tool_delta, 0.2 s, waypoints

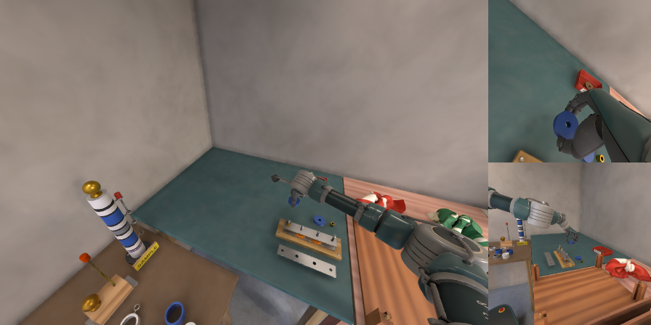R 230 571 517, 0 100 0, 40 0 92, 44, tips 15 17 124, 24 76 126, 6 76 125, -10 41 57, -21 40 52. Base. Camera 1453, 0 57 82, 100 0 0

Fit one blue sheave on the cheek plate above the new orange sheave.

R476459488500500500485t501517497i499492499m500492498r499501499l500501499 B500500500
